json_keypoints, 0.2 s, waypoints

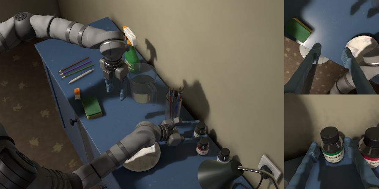R 720 -384 833, 83 -42 -38, -45 -89 0, 57. L 540 -105 1009, 0 0 -100, 11 -99 0, 48. Camera -57 -838 2131, 45 45 -77, 69 -72 -2
{"right": {"points": [621.1, -333.9, 878.5, 737.7, -349.8, 833.5, 702.9, -418.5, 833.4]}, "left": {"points": [540.5, -104.9, 1129.0, 544.0, -138.6, 1009.0, 536.5, -71.0, 1009.0]}}

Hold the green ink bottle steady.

{"right": {"points": [625.4, -336.4, 876.9, 732.9, -369.8, 831.4, 716.3, -402.9, 831.5]}}
